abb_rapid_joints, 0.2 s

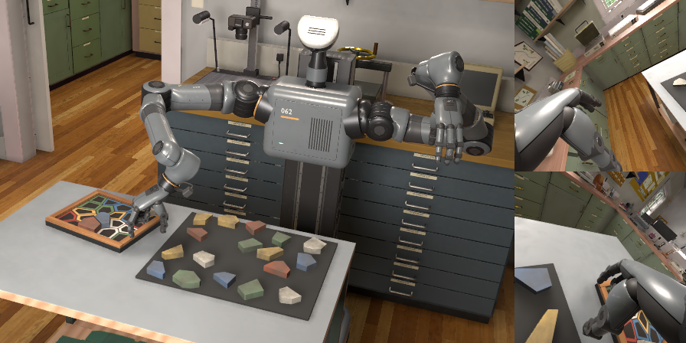R joints 63 78 -66 101 -126 87 -84, 568 -337 74, -1 -2 -100, 55 -84 1, 49, tips 17 2 124, 28 90 125, 6 44 75, -13 41 67. L joints -13 84 64 134 91 -108 48, 370 401 384, 0 0 -100, -96 -29 0, 96, tips 17 13 122, 29 -106 123, 6 -107 125, -18 -107 121. Torso joints 605. Base. Camera 1947 373 990, -87 -25 -42, -30 95 6
T_ROB_R: MoveAbsJ [63.3,77.9,-66.0,100.5,-126.4,86.7,-83.7], vmax, fine, tool0;
T_ROB_R: g_MoveTo 48.7;
T_ROB_R: Set_thumb [16.6,1.9,123.7];
T_ROB_R: Set_index [27.5,90.2,125.1];
T_ROB_R: Set_middle [5.6,44.0,74.6];
T_ROB_R: Set_ring [-13.1,40.6,66.6];
T_ROB_L: MoveAbsJ [-13.3,83.7,63.7,133.8,91.2,-108.0,48.5], vmax, fine, tool0;
T_ROB_L: g_MoveTo 96.0;
T_ROB_L: Set_thumb [16.9,12.7,122.0];
T_ROB_L: Set_index [29.1,-106.0,123.5];
T_ROB_L: Set_middle [5.6,-106.9,124.6];
T_ROB_L: Set_ring [-18.0,-107.0,121.0];
Set_torso [605.4];
Set_base [0.0,0.0,0.0];

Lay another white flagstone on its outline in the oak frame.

T_ROB_R: MoveAbsJ [64.8,73.8,-66.2,103.4,-128.3,83.8,-88.5], vmax, fine, tool0;
T_ROB_R: g_MoveTo 48.9;
T_ROB_R: Set_thumb [16.7,1.8,123.6];
T_ROB_R: Set_index [27.9,90.4,125.1];
T_ROB_R: Set_middle [5.6,43.6,74.1];
T_ROB_R: Set_ring [-13.3,40.6,66.7];
